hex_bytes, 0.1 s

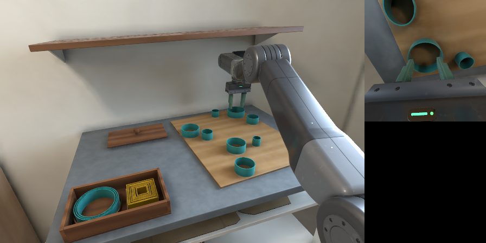R 251 376 962, -2 100 6, -98 0 -21, 51. Base. Camera 437, -2 42 91, 100 5 0

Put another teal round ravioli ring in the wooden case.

8078018318008008008A1800800800
